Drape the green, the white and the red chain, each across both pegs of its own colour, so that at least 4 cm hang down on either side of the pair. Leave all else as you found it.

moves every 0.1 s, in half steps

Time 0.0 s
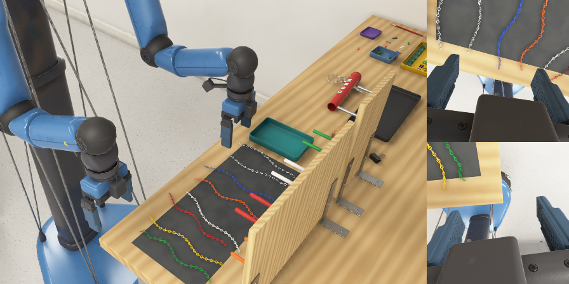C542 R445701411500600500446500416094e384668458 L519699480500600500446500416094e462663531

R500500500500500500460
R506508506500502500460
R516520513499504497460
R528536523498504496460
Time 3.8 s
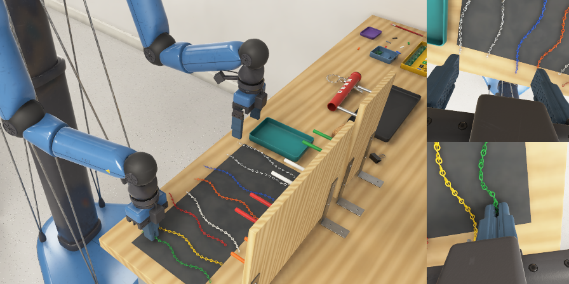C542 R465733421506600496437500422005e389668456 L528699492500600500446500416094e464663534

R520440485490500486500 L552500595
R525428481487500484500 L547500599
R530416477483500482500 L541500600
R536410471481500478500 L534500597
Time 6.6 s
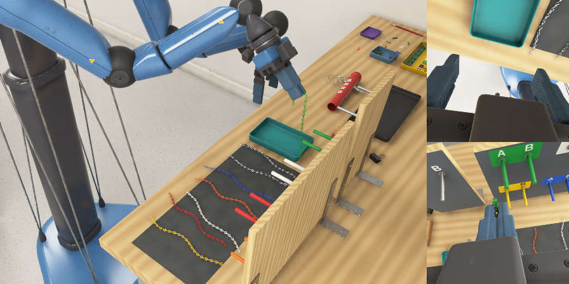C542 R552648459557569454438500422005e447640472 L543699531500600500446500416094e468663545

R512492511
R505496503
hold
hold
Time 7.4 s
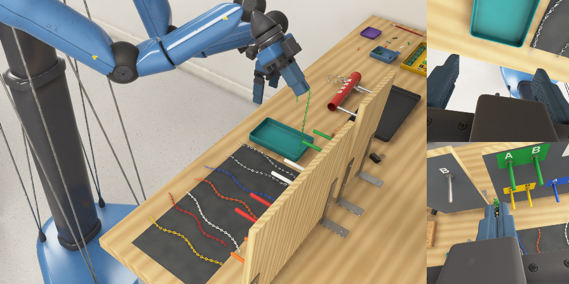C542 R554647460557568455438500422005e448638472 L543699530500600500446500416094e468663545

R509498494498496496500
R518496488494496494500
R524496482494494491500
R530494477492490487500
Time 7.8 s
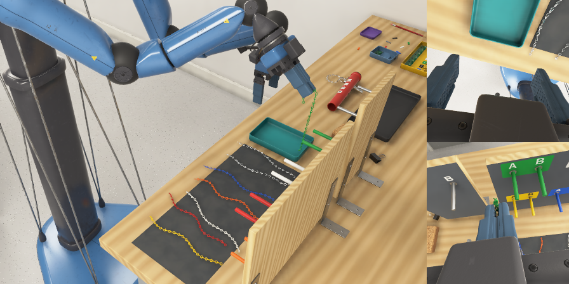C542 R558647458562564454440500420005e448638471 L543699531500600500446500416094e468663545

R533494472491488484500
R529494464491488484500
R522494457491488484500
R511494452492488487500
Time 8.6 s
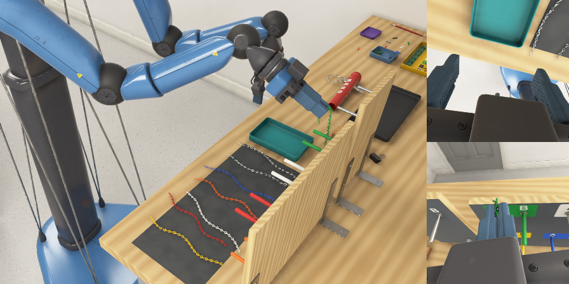C542 R562645439577548458452500412005e441646460 L543699530500600500446500416094e468663545

R461510447
R465518455
R471526464
R479538474
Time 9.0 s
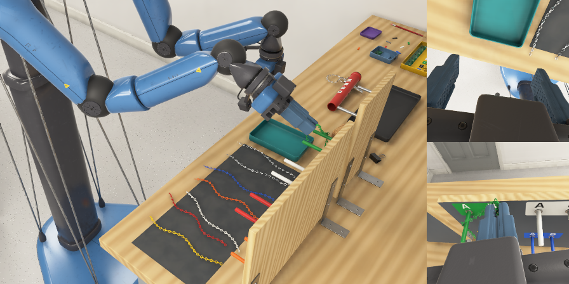C542 R554649427578547459453500412005e434652456 L543699530500600500446500416094e468663545

R485546483
R493554493
R499560502
R504558505
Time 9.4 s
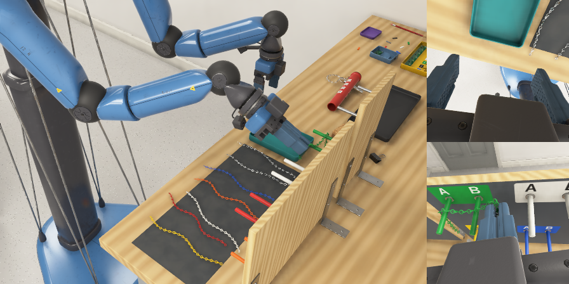C542 R552661425578547458452500412005e429655456 L543699530500600500446500416094e468663545

R504552508
R503542507
R504532505
R502522504
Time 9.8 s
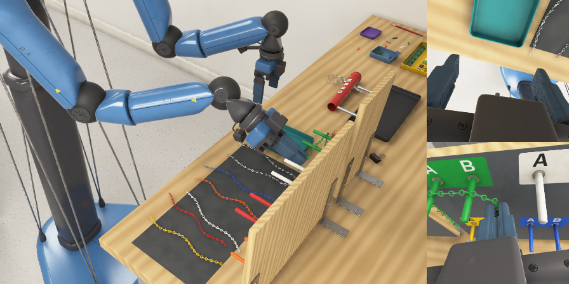C542 R553671427578547458453500412005e428655456 L543699530500600500446500416094e468663545

R501512503
R499506502
hold
hold
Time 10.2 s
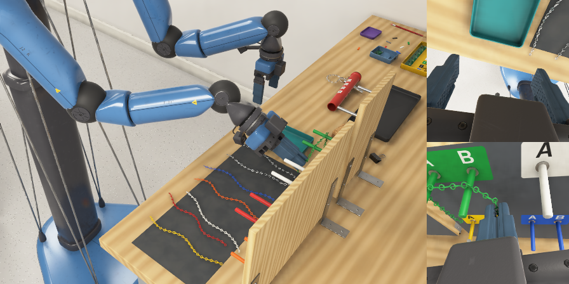C542 R553673427578547458453500412005e428655456 L543699530500600500446500416094e468663545

hold
hold
R500498500498500499523
hold
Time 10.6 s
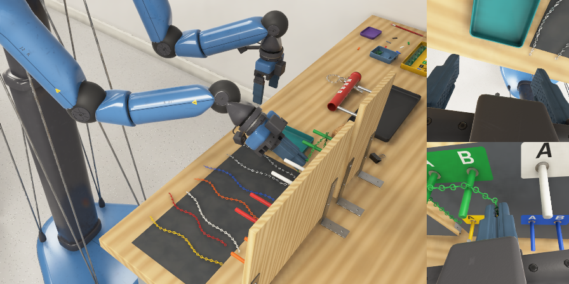C542 R553673427578547458453500412005e428655456 L543699530500600500446500416094e468663545

hold
R498500499
hold
hold
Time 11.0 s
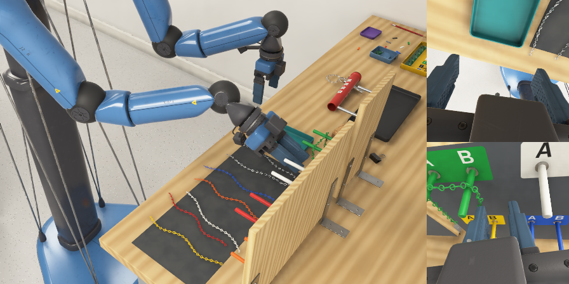C542 R553673427578547458453500412028e428656456 L543699530500600500446500416094e468663545

hold
hold
hold
R485500512
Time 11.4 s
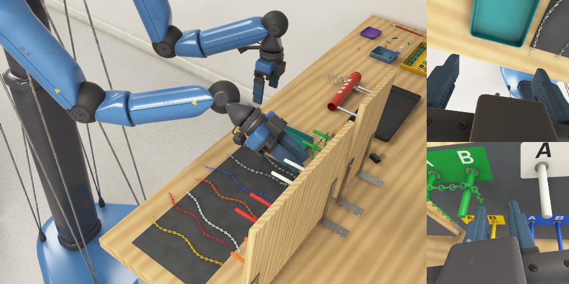C542 R553673427578547458453500412028e428656456 L543699530500600500446500416094e468663545

R466500525502500501500
R447508539504502505500
R433518546506502509500
R427532545509502516500
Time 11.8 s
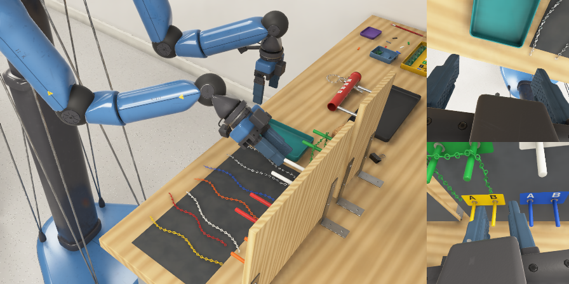C542 R542675435576551459452501412028e419660459 L543699530500600500446500416094e468663545

R428546539513504523517
R433556532518506527500
R436560527519506529500
R437560525519506529500
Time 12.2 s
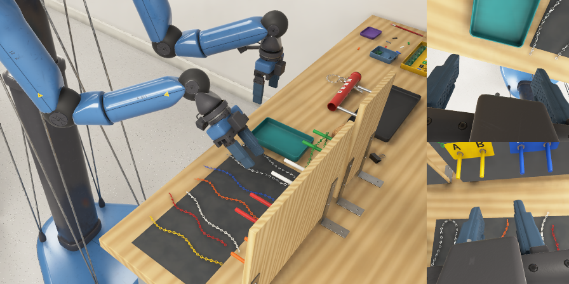C542 R527687442563569464448502414045e412663460 L543699530500600500446500416094e468663545

R437558525520506531500
R436560527520506531500
R436558527519506529500
R436558527519506529500
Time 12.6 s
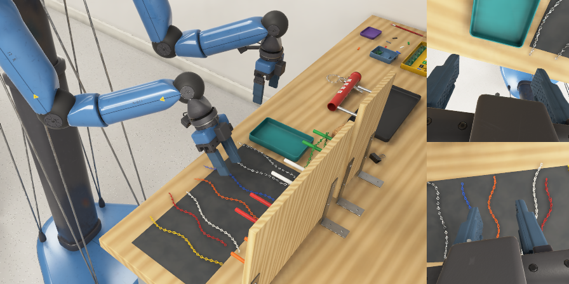C542 R513700448544585473444503417045e408664460 L543699530500600500446500416094e468663545

R437558525519504529500
R439558527519504529500
R439558527519506529500
R441556523519506529500
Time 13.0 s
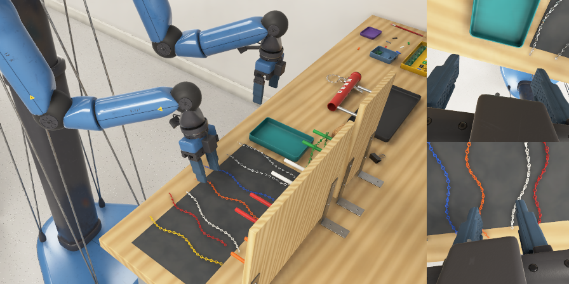C542 R499713455523596485440502420045e406665460 L543699530500600500446500416094e468663545

R445548521517504526500
R460536517512504518500
R473524511508502513500
R487510506504502508500
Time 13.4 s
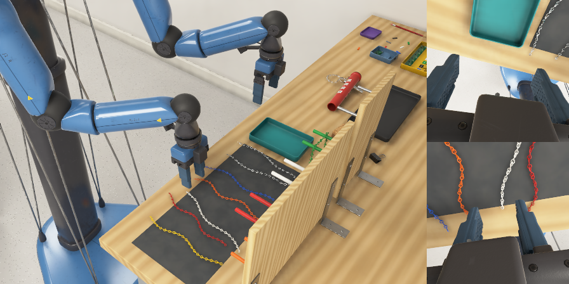C542 R490722458508599494438500422045e405665460 L543699530500600500446500416094e468663545

hold
hold
hold
hold
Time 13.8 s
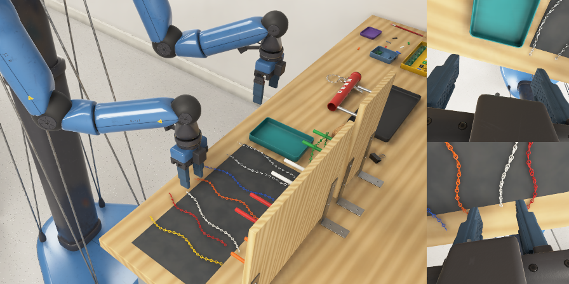C542 R489722458507600495437500422045e405665460 L543699530500600500446500416094e468663545

R501506498500504500500
R502512494502508501500
R504518491502514501500
R505524489503520502500
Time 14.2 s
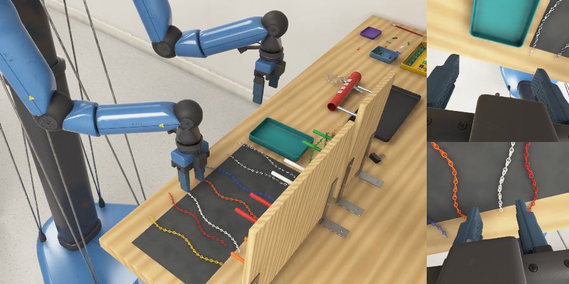C542 R490725457505600495431500428045e406665459 L543699530500600500446500416094e468663545

R506526487503522502500
R506528487503522502500
R504536491502520504500
R503540492501516503500
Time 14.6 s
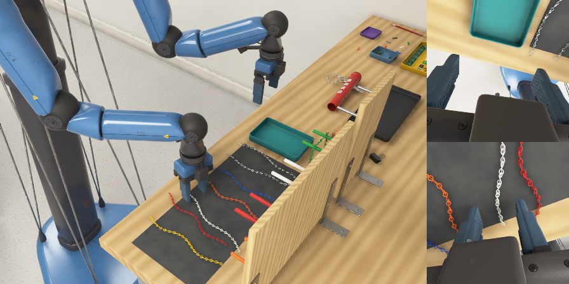C542 R491733455502600497420500439045e410663458 L543699530500600500446500416094e468663545

R502532494500510500500
R499524497
R500512500
hold
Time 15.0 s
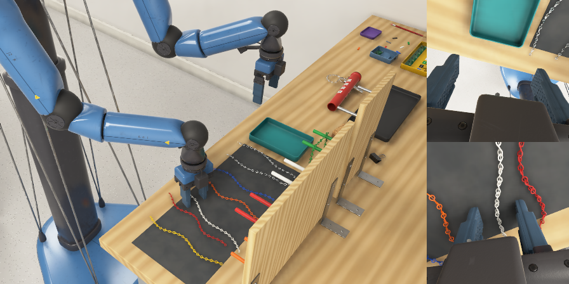C542 R491737454502600497419500442045e412663458 L543699530500600500446500416094e468663545

R500502500500500500460
R500502500500500500460
R500502500500500500460
hold
hold
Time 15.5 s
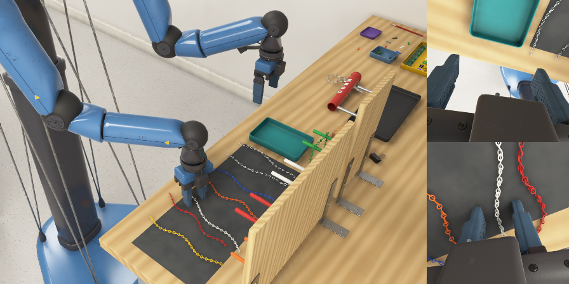C542 R491737454502600497419500442037e412663458 L543699530500600500446500416094e468663545

R500502500500500500470
hold
hold
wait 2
R500496500
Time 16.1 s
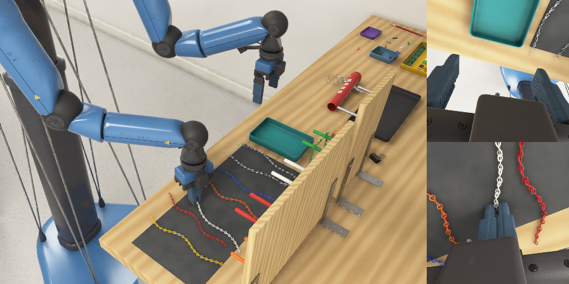C542 R491737454502600497419500442005e412663458 L543699531500600500446500416094e468663545

R501488498
R505476496497498498500
R509466494494496494500
R514454490491494492500
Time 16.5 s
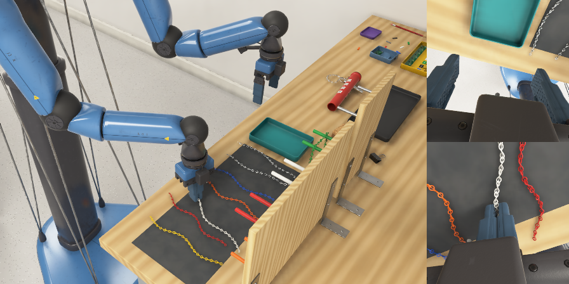C542 R493732453505600495420501441005e410663458 L543699530500600500446500416094e468663545

R517444485488494489500
R522432481486492486500
R529422478482490483500
R531416475481488482500
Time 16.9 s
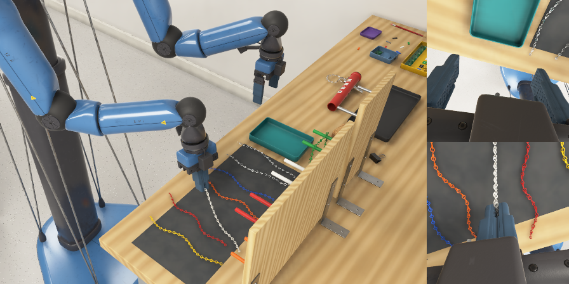C542 R497717449516598485424502436005e408664459 L543699530500600500446500416094e468663545

R534414475477488480500
R535412473476488479500
R536412471478486478500
R537412474480488479500
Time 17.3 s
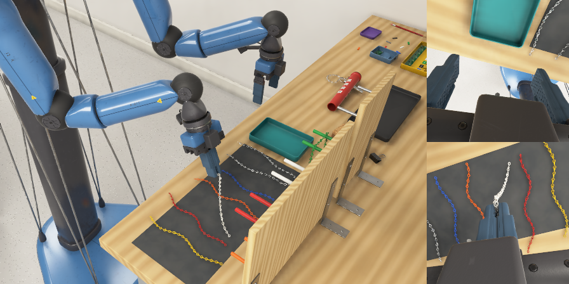C542 R505698443533590471431502428005e408664459 L543699530500600500446500416094e468663545

R540412476479490481500
R544414481482492483500
R546414485484492484500
R547414488486494486500
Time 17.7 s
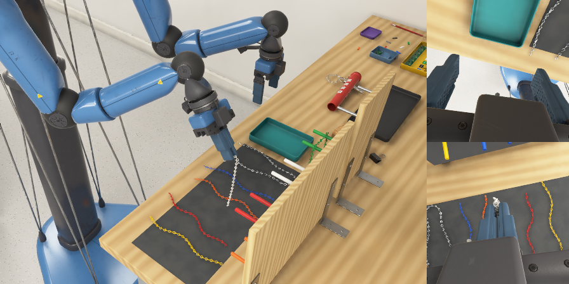C542 R513681439545581463436501423005e413662460 L543699530500600500446500416094e468663545

R547414491489496488500
R549416495491498489500
R548420496492500490500
R544430498494500491500
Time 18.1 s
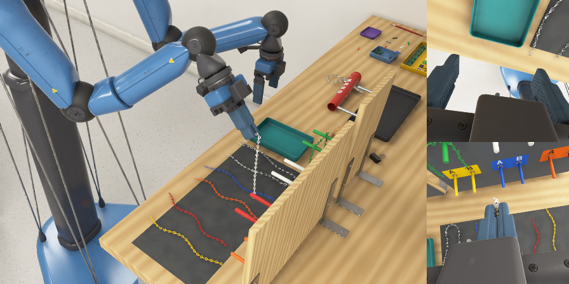C542 R525660437554573457438500422005e425657460 L543699530500600500446500416094e468663545

R537440498494500494500
R529452500496500495500
R522462500498500496500
R516474498498500496500
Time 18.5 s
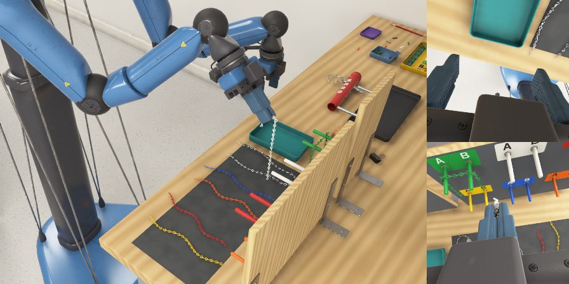C542 R532649437556569455438500422005e433653461 L543699530500600500446500416094e468663545

R510484499
hold
R500498500
hold
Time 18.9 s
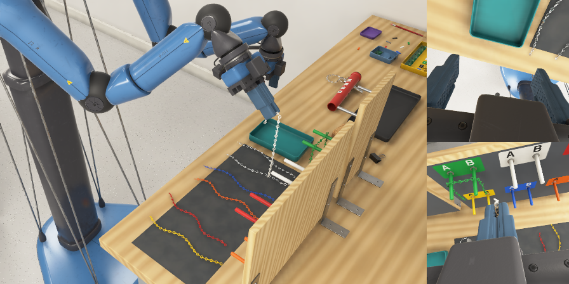C542 R534647437557568455438500422005e434652461 L543699530500600500446500416094e468663545

hold
hold
R502500497498498499500
R507498493498498496500
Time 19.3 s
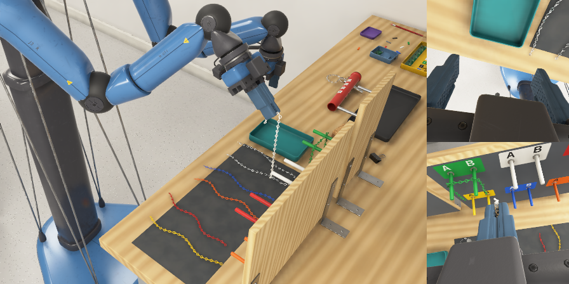C542 R534647436558568455438500421005e434652461 L543699530500600500446500416094e468663545

R515498488497496493500
R523498484496494492500
R529496478492490490500
R533494472490488486500
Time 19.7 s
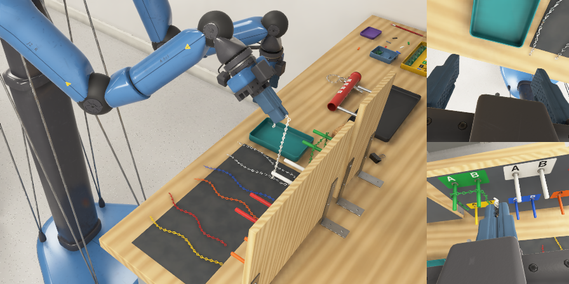C542 R539646433564562455442500419005e434652459 L543699530500600500446500416094e468663545

R533496465491488484500
R529496460491488484500
R518496455491490484500
R505498453492492487500
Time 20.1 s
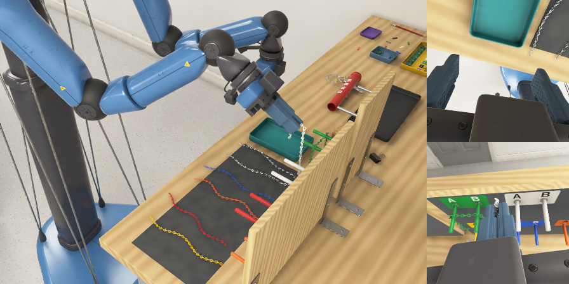C542 R545645424574552457449500414005e432653455 L543699530500600500446500416094e468663545

R492500451496494492500
R481502449496496495500
R470504448
R461508447
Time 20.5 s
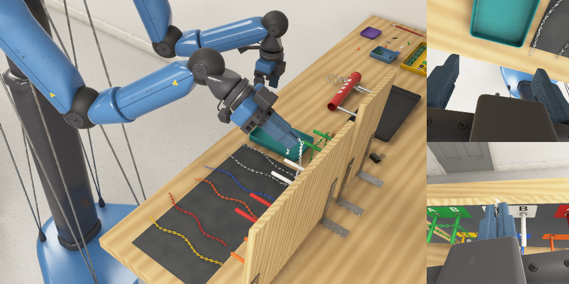C542 R541646412577547458452500412005e426656451 L543699530500600500446500416094e468663545

R461510450
R466516458
R473524465
R479534474
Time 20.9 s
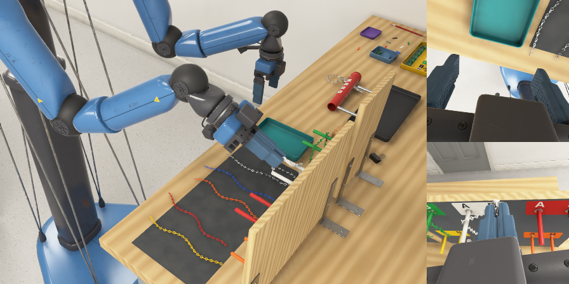C542 R534650403577547458452500412005e420659448 L543699530500600500446500416094e468663545

R485542483
R492550490
R498556499
R503560507
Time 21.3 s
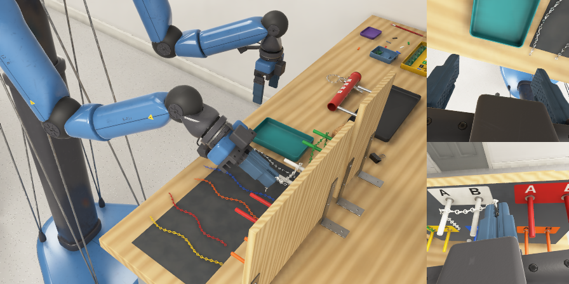C542 R532659400577547458452500412005e415661448 L543699530500600500446500416094e468663545

R504556508
R504548508
R504538508
R504530505
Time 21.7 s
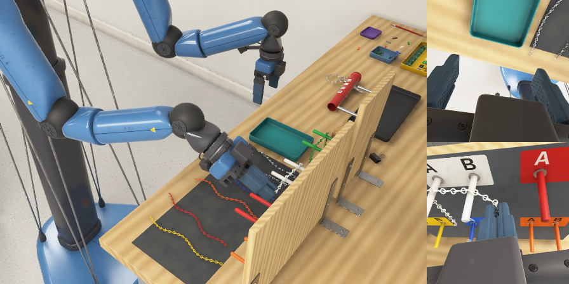C542 R533672402577547457452500412005e413662450 L543699530500600500446500416094e468663545

R501520503
R501512503
hold
R500502500
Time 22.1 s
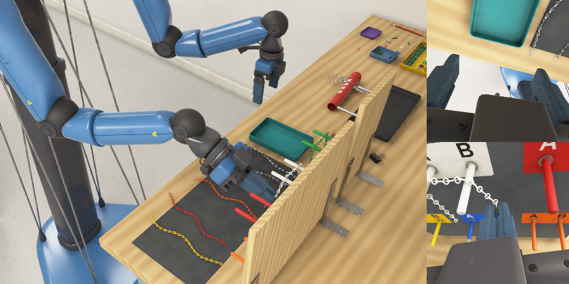C542 R534675402577547458452500412005e413662450 L543699530500600500446500416094e468663545

hold
hold
hold
R500498500500500500523
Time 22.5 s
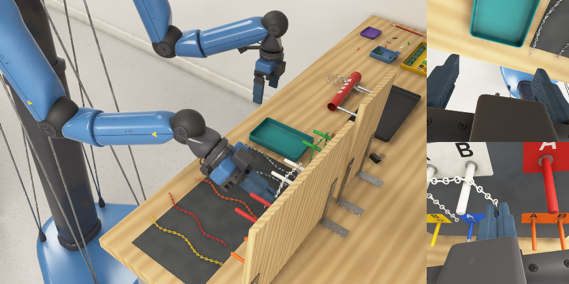C542 R534675402577547458452500412005e413662450 L543699530500600500446500416094e468663545

hold
hold
hold
hold
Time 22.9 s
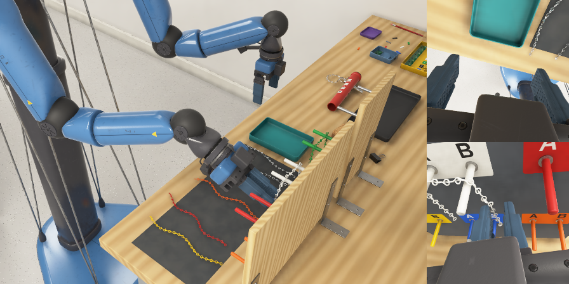C542 R534675402577547458452500412025e413662450 L543699530500600500446500416094e468663545

hold
hold
hold
hold
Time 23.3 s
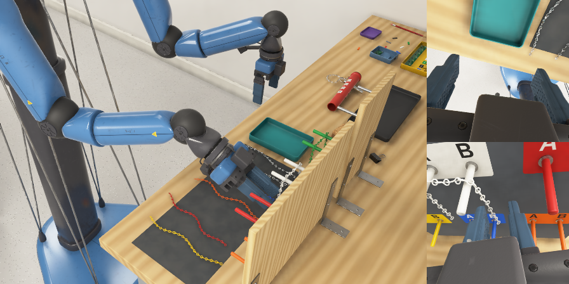C542 R534675402577547458452500412028e413662450 L543699530500600500446500416094e468663545

R484500513
R465502527
R448508542503500502500
R436514553506502509500
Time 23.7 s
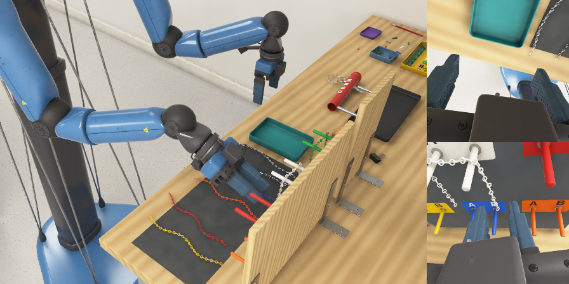C542 R527676408577548458452500412028e406664453 L543699530500600500446500416094e468663545

R432528558511504517500
R438542557514504522517
R444552554517504526500
R446556553519506529500
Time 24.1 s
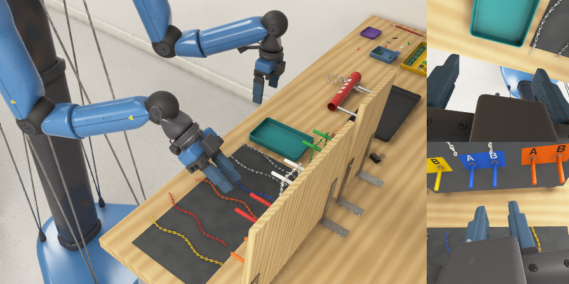C542 R513685421567563462449502414033e397667457 L543699531500600500446500416094e468663545

R447556551520506531500
R447556554520506531500
R447556554520504531500
R446556553519504529500
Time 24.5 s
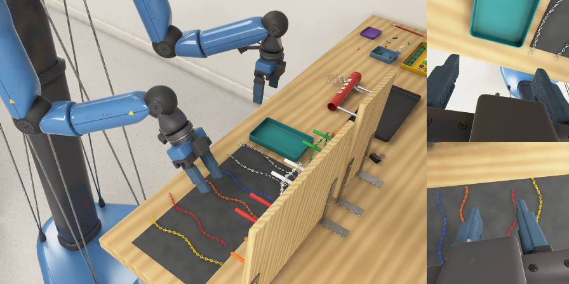C542 R501697432549582470445503416045e394667458 L543699530500600500446500416094e468663545

R447556554519506529500
R447554554519506532500
R447554554520506531500
R448554549519506529500
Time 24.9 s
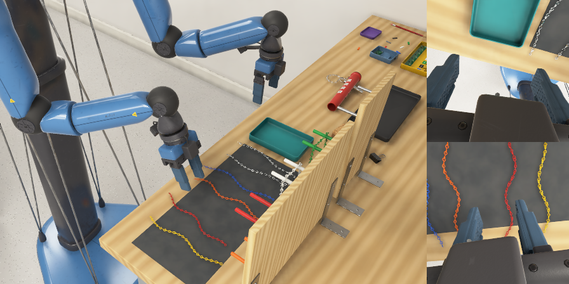C542 R489709444528594481441502419045e394667459 L543699530500600500446500416094e468663545

R451552549517504528500
R454546547517504526500
R465534534514504519500
R478522522510502514500
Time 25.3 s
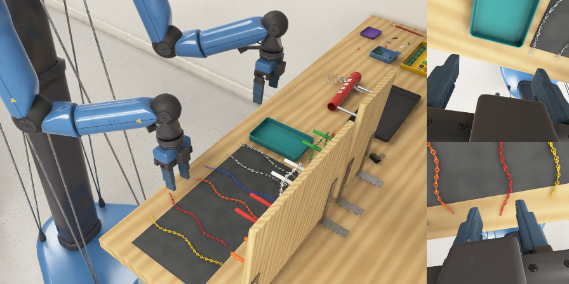C542 R480720454510599492438500422045e394667459 L543699530500600500446500416094e468663545

R489510509
R498502503
R499500502
hold
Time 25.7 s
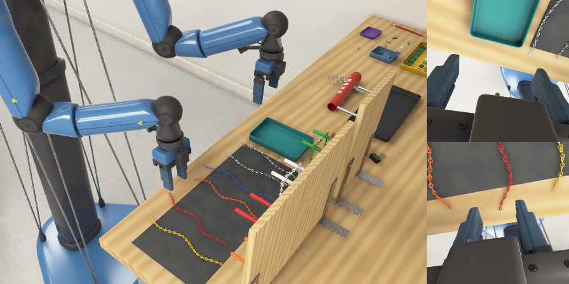C542 R478721455507600494438500422045e394667459 L543699530500600500446500416094e468663545

R497500501
R491500506
R483500515
R476498522
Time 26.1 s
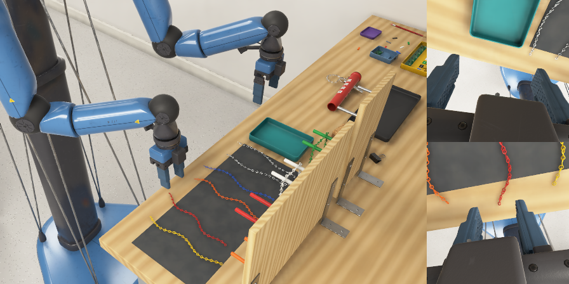C542 R476721458507600494438500422045e392667459 L543699530500600500446500416094e468663545

R472498527
R476500522
R483500515
R490500508
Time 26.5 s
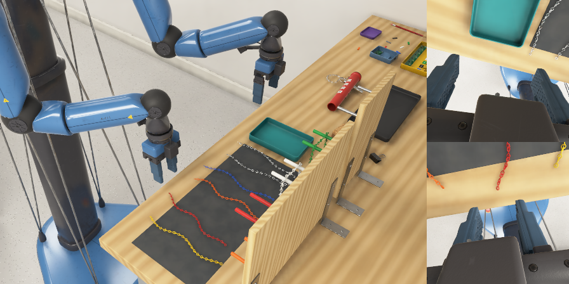C542 R471721462507600494438500422045e387668459 L543699531500600500446500416094e468663545

hold
hold
R503504495502506501500
R506510492502512501500
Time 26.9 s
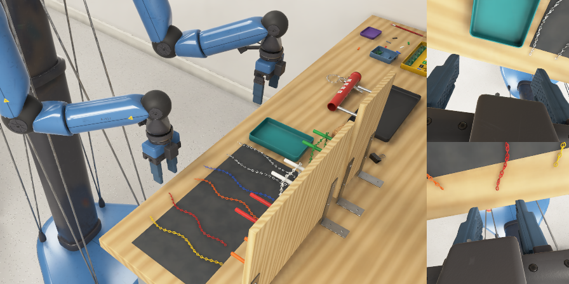C542 R471722461506600495435500424045e387668459 L543699530500600500446500416094e468663545

R509514487502516501500
R511520481502520501500
R512522479502524501500
R512522479502526501500
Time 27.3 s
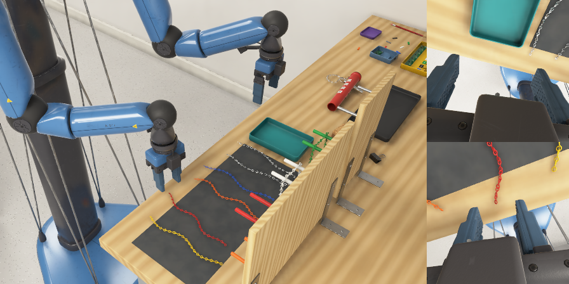C542 R474726457504600495424500435045e391667459 L543699530500600500446500416094e468663545

R512522479502526501500
R510524478503524502500
R511530481503522502500
R509534482502520501500
